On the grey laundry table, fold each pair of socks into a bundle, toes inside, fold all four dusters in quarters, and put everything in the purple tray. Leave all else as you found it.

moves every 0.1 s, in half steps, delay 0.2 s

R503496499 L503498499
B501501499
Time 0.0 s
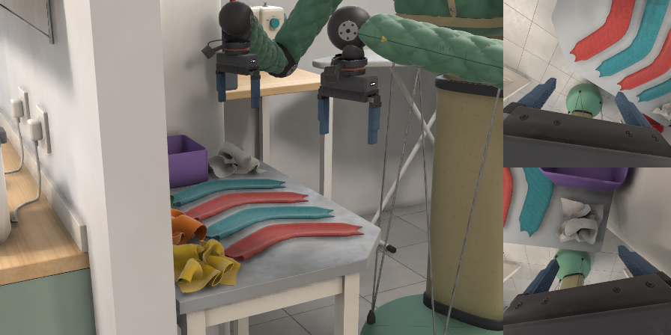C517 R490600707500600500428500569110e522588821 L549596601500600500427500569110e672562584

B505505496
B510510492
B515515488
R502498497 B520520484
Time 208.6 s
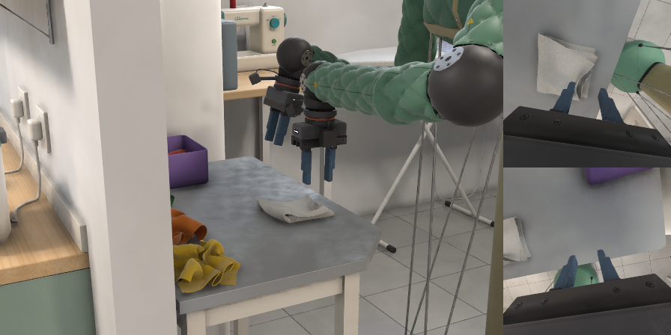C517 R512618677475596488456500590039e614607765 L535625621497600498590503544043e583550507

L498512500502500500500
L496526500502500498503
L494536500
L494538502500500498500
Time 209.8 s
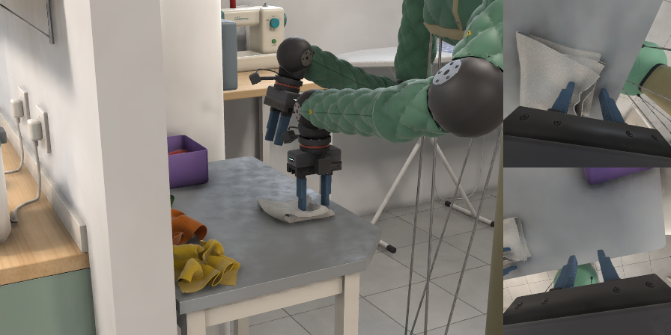C517 R512618678475596488456500590039e613608765 L533640621499600500590500544047e584555509

hold
hold
L504502502500500500493
hold
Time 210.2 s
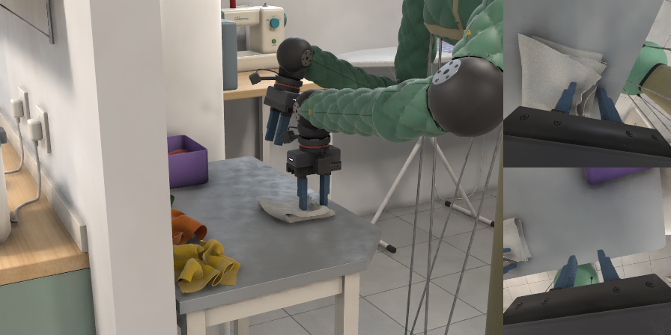C517 R512618678475596488456500590039e613608765 L533640621500600500590500544041e583555510

hold
L504502500
hold
hold
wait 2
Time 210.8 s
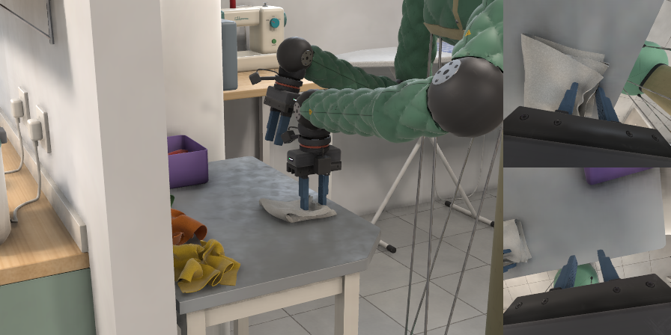C517 R512618678475596488456500590039e613608765 L533640621499600500590501544034e583555510

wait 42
L504502500500500498490
L504502500500500498490
L504502502502500500490
hold
L504502500500500498493
hold
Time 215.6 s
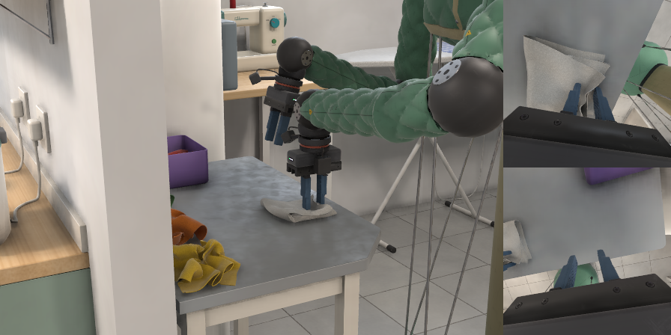C517 R512618678475596488456500590039e613608765 L533640621499600500590501544024e583555510

hold
hold
L502502500500500500492
hold
hold
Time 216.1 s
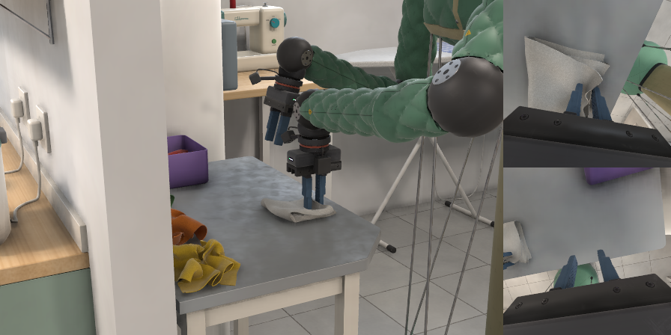C517 R512618678475596488456500590039e613608765 L533640621500600500590500544018e583555510

hold
L504504502500500500496
hold
hold
L502504500
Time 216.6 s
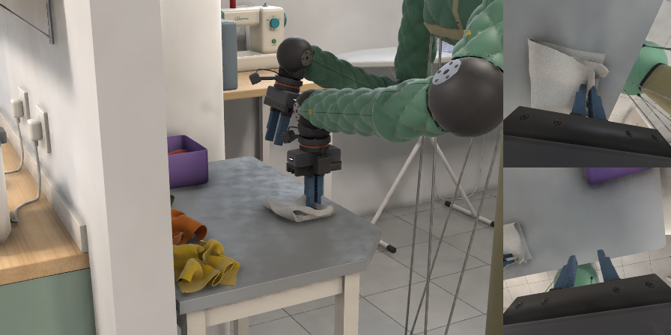C517 R512618678475596488456500590039e613608765 L533640621500600500590501544006e583555510

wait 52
L494492498500500502500
L484482493498500504500
L474470489498500506495
L470462487498500506500
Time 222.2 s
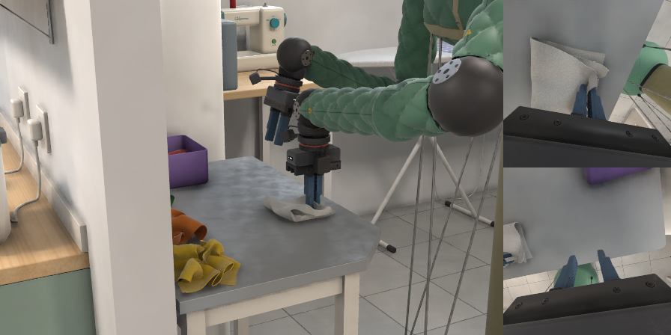C517 R512618678475596488456500590039e613608765 L532639620499600500590501544004e583555509

L470458487498500506500
L470458489496500506500
L468452491496500508500
L466446493496500510500
